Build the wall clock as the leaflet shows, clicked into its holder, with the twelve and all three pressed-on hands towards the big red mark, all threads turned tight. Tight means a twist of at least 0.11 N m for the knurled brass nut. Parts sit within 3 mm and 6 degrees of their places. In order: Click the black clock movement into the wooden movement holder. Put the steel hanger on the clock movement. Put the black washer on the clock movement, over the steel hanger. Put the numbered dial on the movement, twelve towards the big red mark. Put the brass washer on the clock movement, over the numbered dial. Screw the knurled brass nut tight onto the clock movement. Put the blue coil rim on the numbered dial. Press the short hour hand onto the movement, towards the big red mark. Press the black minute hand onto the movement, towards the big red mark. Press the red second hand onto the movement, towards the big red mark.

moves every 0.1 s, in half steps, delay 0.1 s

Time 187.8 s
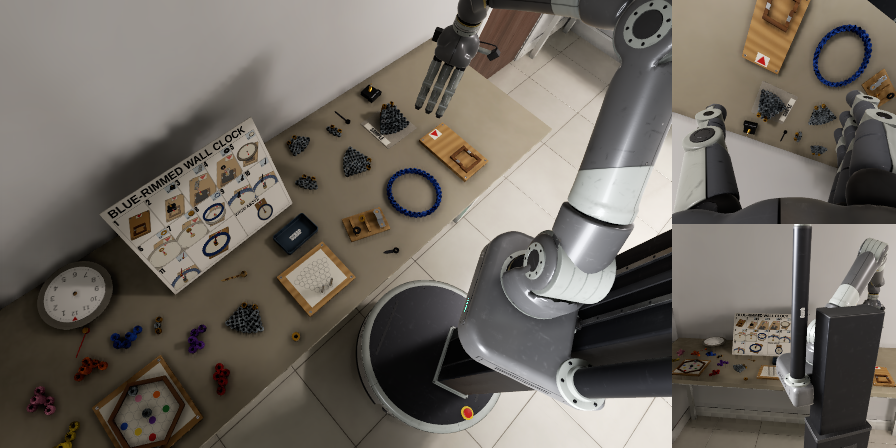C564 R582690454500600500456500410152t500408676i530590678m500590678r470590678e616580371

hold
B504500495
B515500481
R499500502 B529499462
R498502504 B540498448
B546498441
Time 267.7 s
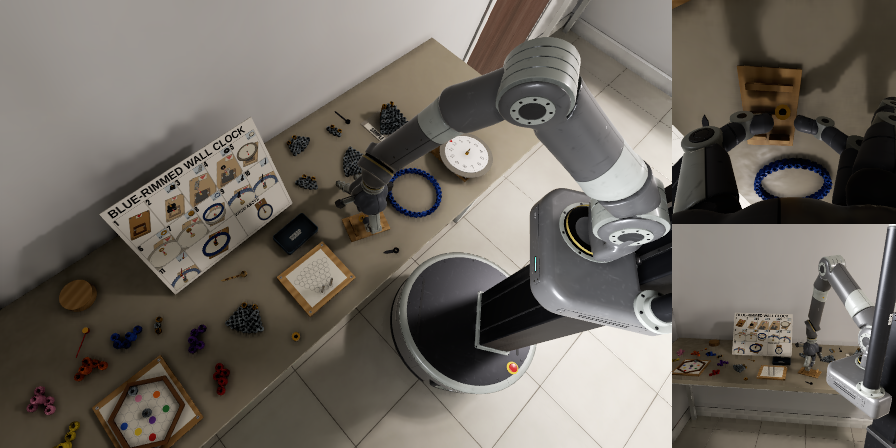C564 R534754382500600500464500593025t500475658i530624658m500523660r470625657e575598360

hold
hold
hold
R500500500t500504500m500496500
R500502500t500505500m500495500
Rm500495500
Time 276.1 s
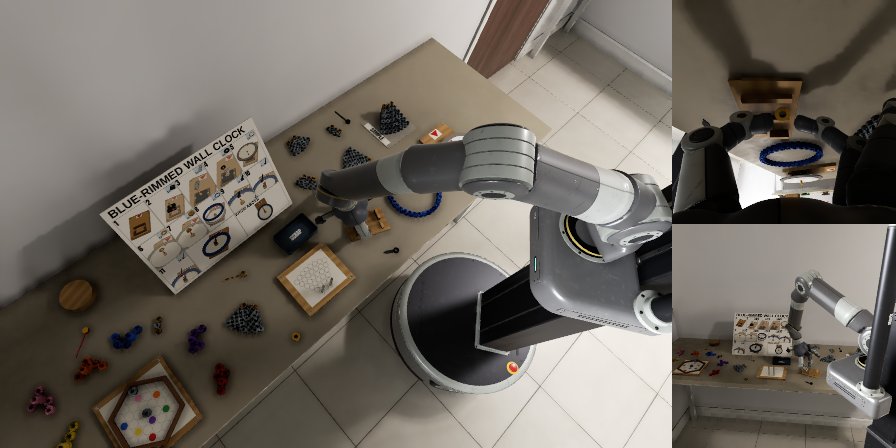C564 R531755381532593519465493593025t500475658i530625657m500523660r470624657e563614336

R506512502499500502500
R502508501
hold
hold
hold
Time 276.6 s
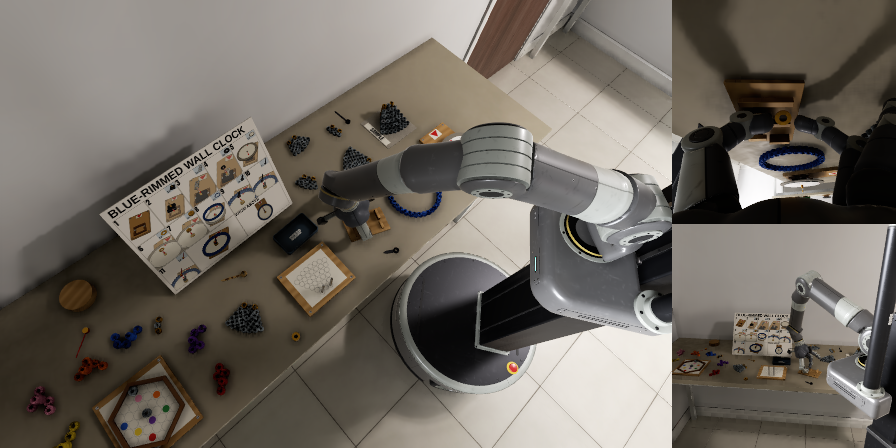C564 R532757381532593519465493593025t500475657i530625657m500523660r470624657e563615337

hold
Rt500500501
Rt500503501m500497500
Rt500504500m500495500
Rt500504500
R499502502t500504500m500495500
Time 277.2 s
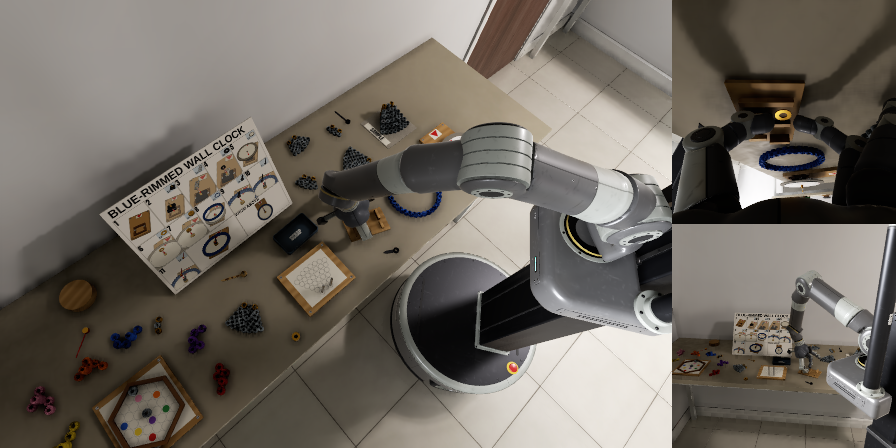C564 R532757381532593519465493593018t500478658i530625657m500519660r470624657e563615337

Rm500495500
Rt500503500m500495500
Rt500503500m500495500
R500500500t500504500m500495500
Rt500504500m500495500
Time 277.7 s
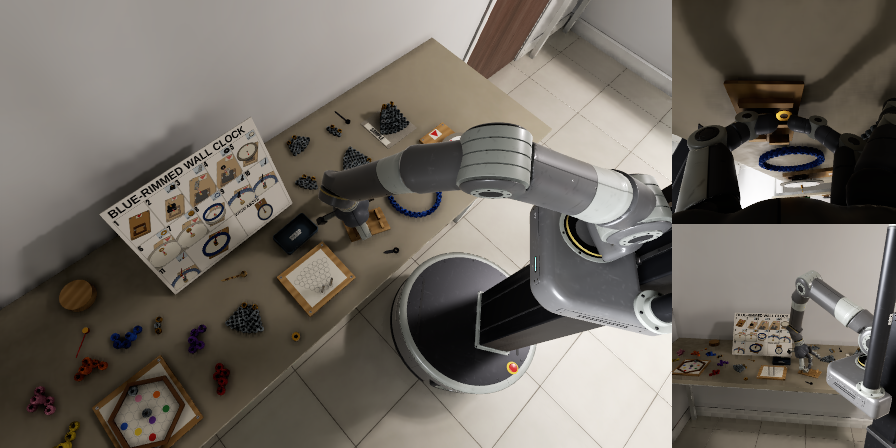C564 R532757381532593519465493593008t500481658i530625657m500513660r470624657e563615337

Rt500504500m500495500
Rt500504500m500496500
Rt500504500
Rt500504500
Rt500498500m500506500
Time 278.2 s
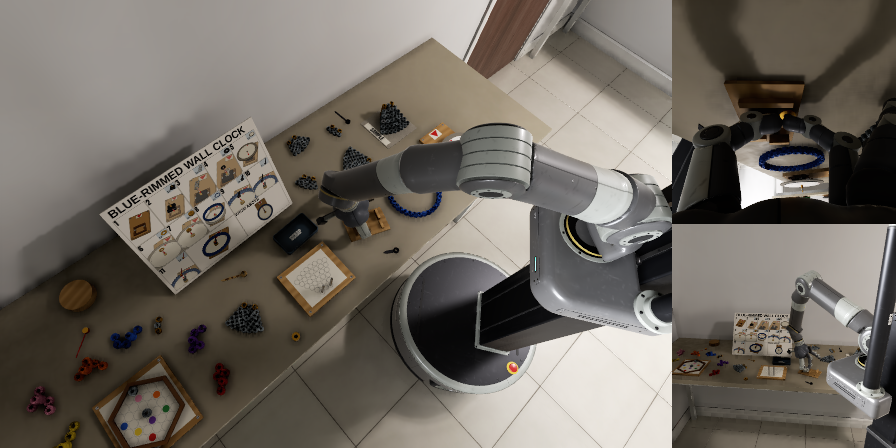C564 R532757381532593519465493593000t500486658i530625657m500508660r470624657e563615337

R500496500t500489501m500514500
R500490500500500503500t500487501m500514499
R502480501494500511500t500490500m500510500
R503472502490500520500t500495499
R504472505485502526500
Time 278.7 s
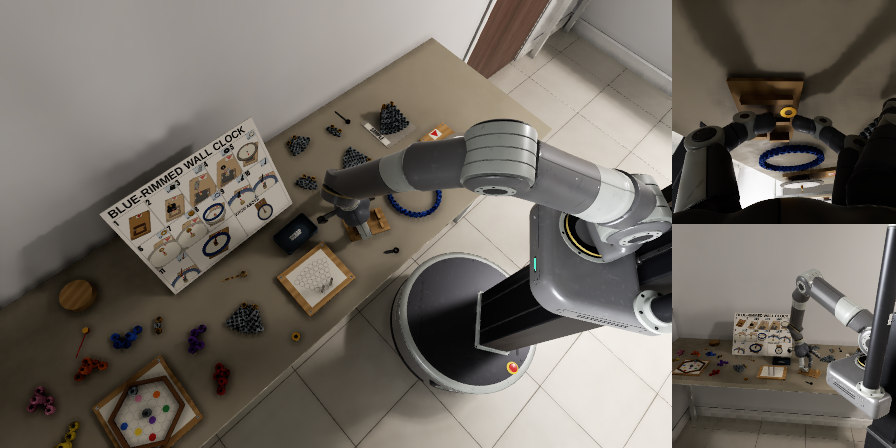C564 R532754381526595516465494594023t500476659i530625657m500522660r470624657e566608340

R504474505481502531500
R502474507481500531500
R502474507484500528500
R502484504489502517500
hold
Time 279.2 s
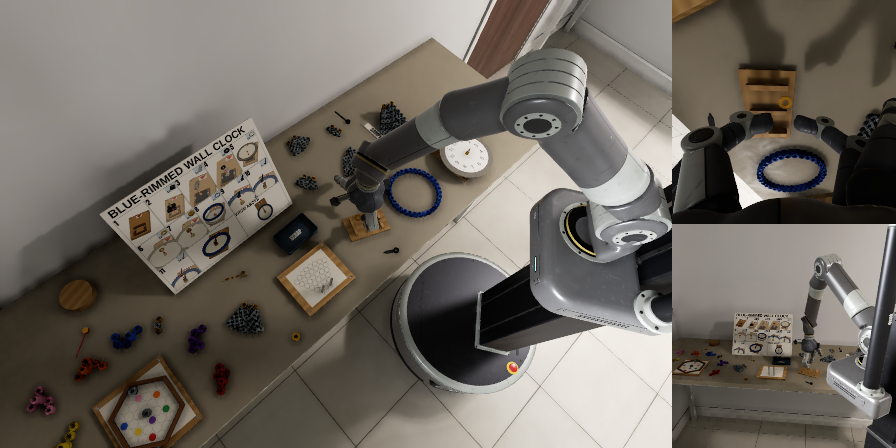C564 R532747383501600502467499594025t500475658i530625657m500523660r470624657e578594356

R498500499
hold
hold
hold
R494516505500498500500t500497500m500504500
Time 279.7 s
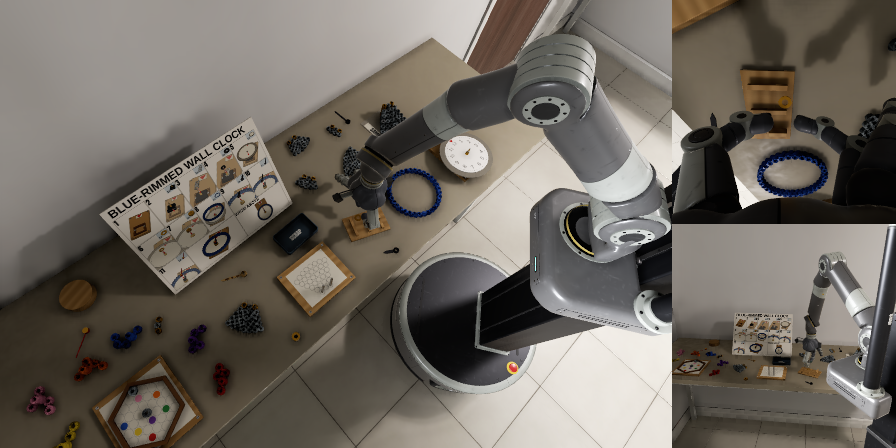C564 R532747383500600501467499595025t500475658i530625657m500523660r470624657e578593357

R489532511502496501500
R490542510502496501500t500497500
R495542504502496501500
R500532500
R500522500
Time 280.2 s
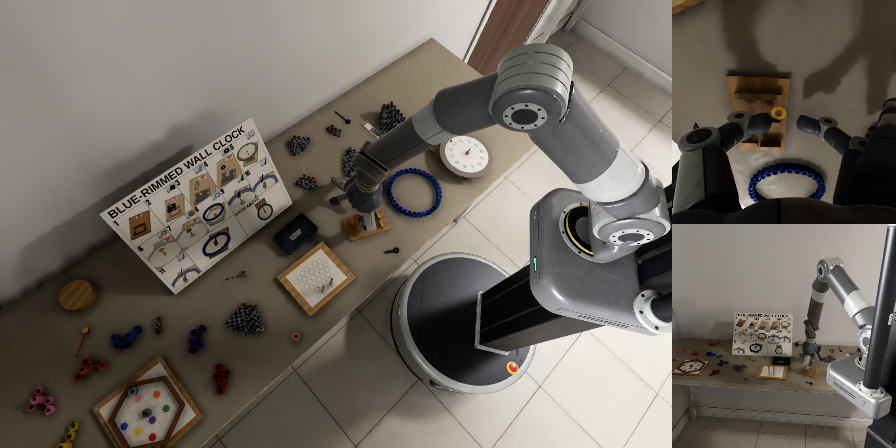C564 R530756384499600502464498593031t500472658i530625657m500526660r470624657e573601359

R500512500
hold
Rt500499501
hold
Rt500505501m500496500
R500502500t500505501m500495500
Rt500504501m500495500
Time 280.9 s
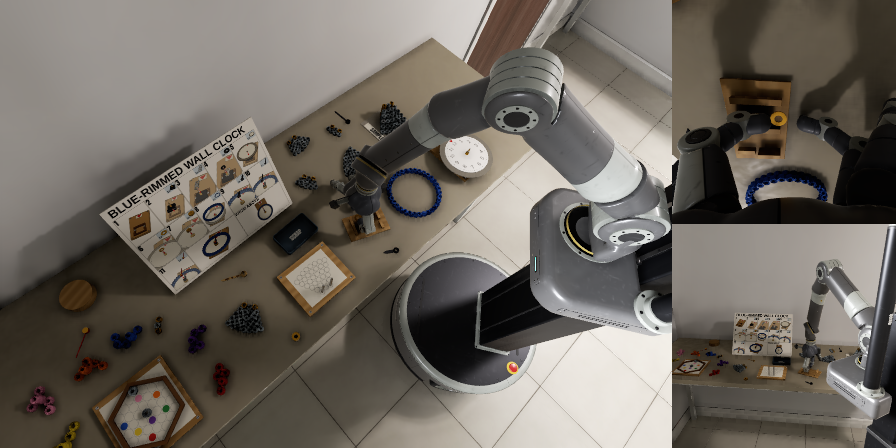C564 R530758384499600501464499593028t500473657i530625657m500525660r470624657e572602360

Rt500503501m500495500
Rm500495500
Rt500502501m500495500
Rt500503501m500495500
Rt500503501m500495500
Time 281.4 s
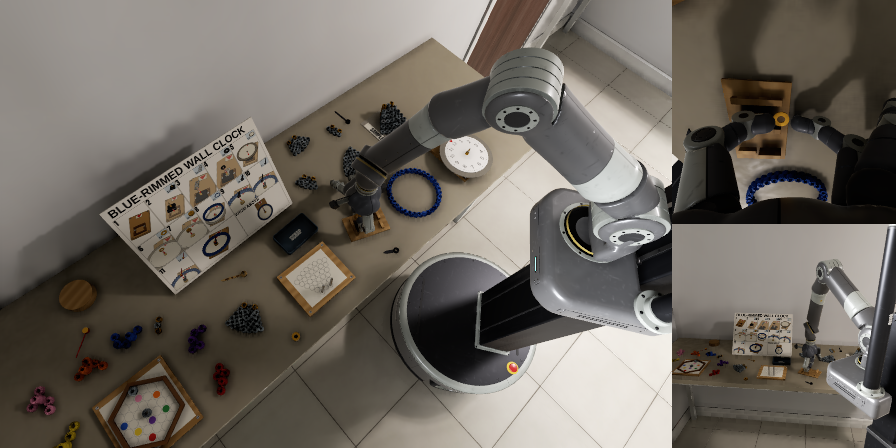C564 R530758384499600501464498593017t500477657i530625657m500517660r470624657e572602360

Rt500504500m500495500
Rt500501500m500498500
Ri500498501m500497497r500499502
Rt500501499i500494505m500495497r500496504
Ri500493506r500493506
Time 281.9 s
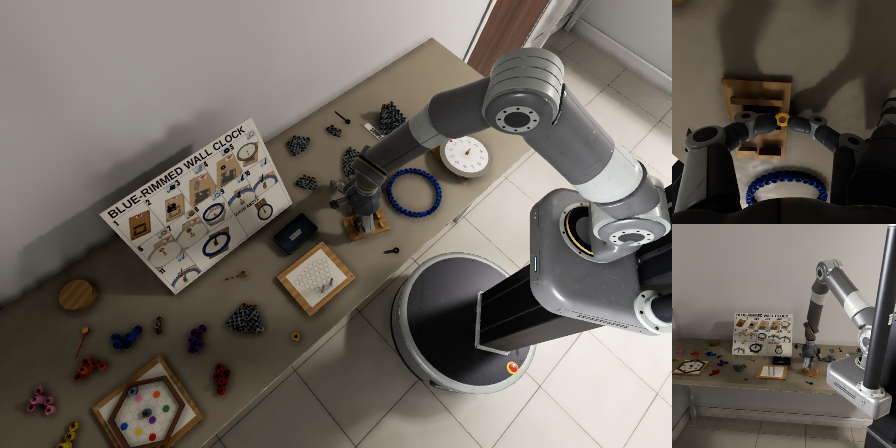C564 R530758384499600501464498593012t500479657i530622659m500514660r470624658e572602360

R502502501t500503499i500492506m500495498r500493506
Ri500492506r500492506
Ri500492506r500492506
Ri500492505r500492506
Ri500492505r500492505
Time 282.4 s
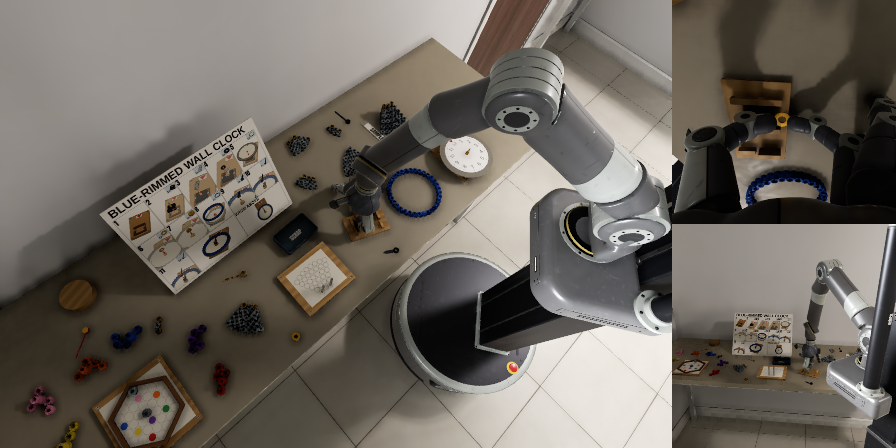C564 R530758384499600501464498593012t500479657i530610668m500514660r470612667e572602360

Ri500493504r500493504
Ri500492505
Rr500494504
Rr500493504
hold
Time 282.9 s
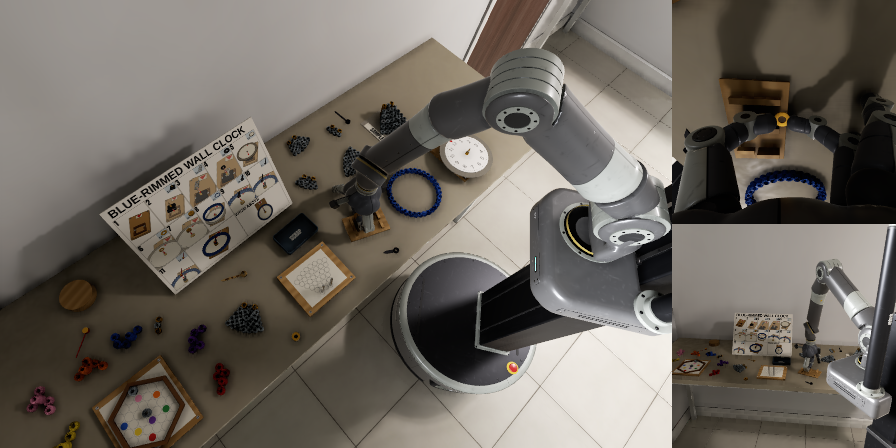C564 R530757385498600503464497593012t500479658i530605671m500514660r470606671e572602359

R502502497i500496502r500496502
R502490497
R503474500r500496502
R508446506
R519426512498502499500
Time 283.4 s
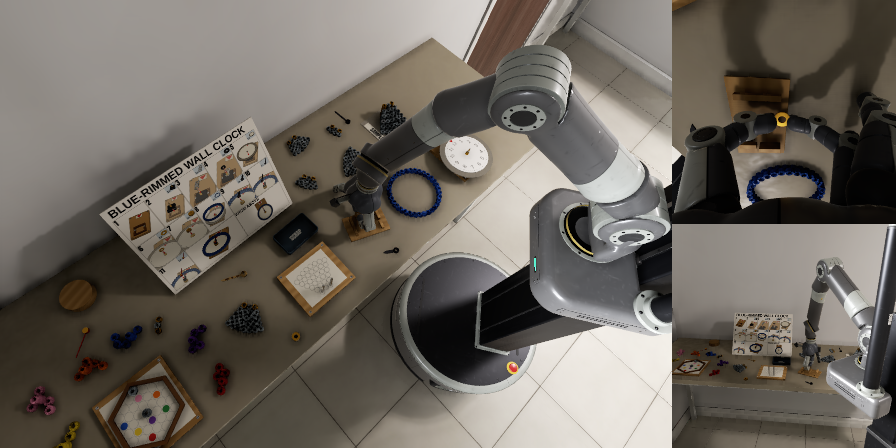C564 R530751385499600502464498593012t500479658i530601673m500514660r470601673e575597358

R545422527498506499500
R572434544498508499500
R593458557498510499500
R602480561498512499500
R601494563498512499500
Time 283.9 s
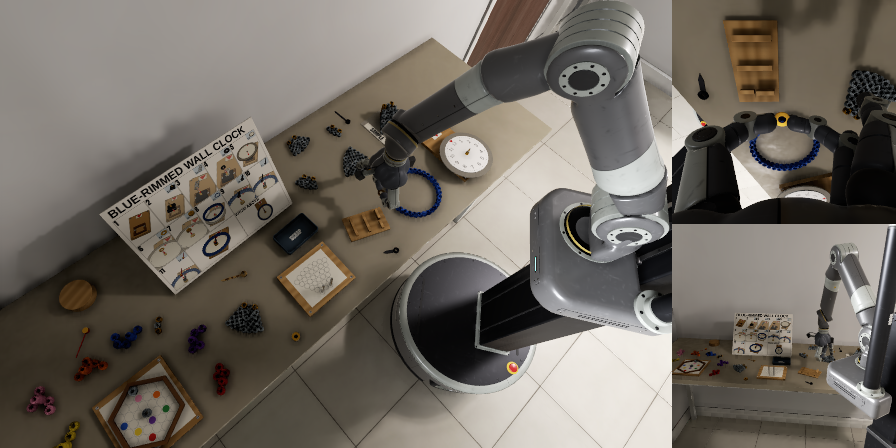C564 R551736397499600501472498596012t500479658i530601673m500514660r470601673e591582364

R602498564500510497500
R605500564500510497500
R603500563500512500500
R603500563500514500500
R605500564500512497500
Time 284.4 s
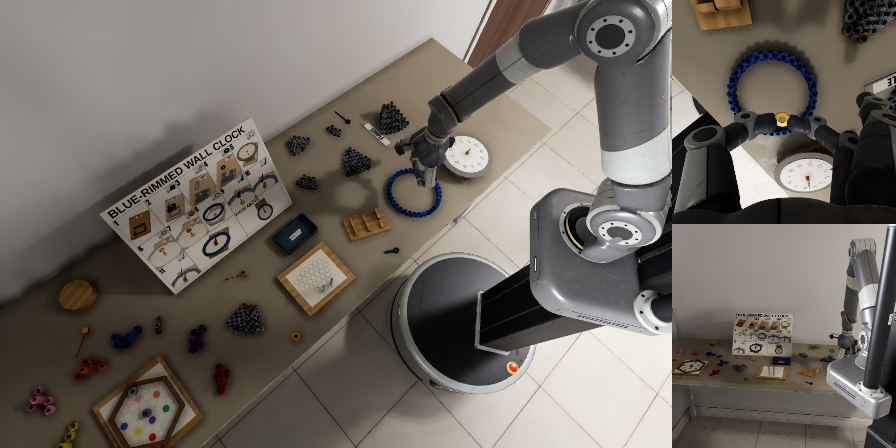C564 R579736415499600501483499599012t500479658i530601673m500514660r470601673e605578377

R604500565500512497500
R603500563500512500500
R603500563500512500500
R602500564498510499500
R596504559500508497500
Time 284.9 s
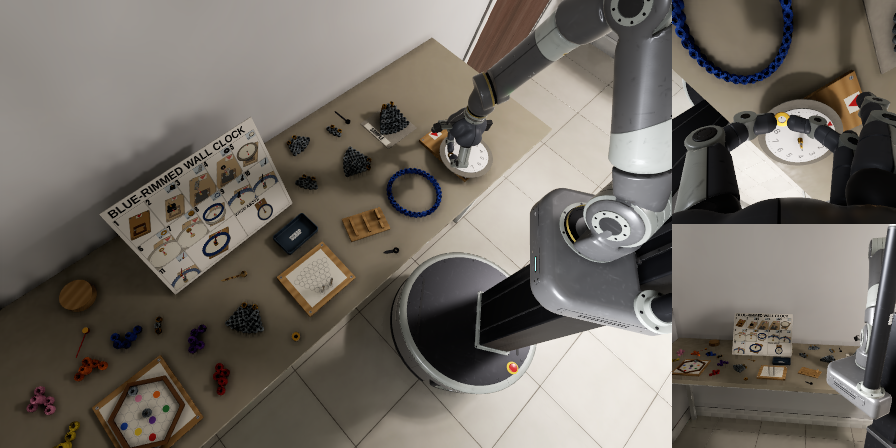C564 R608736432500600500494500600012t500479658i530601673m500514660r470601673e620578390

R585506551501508498500
R557512534
R531518519500504500500
R511516509
R504508505
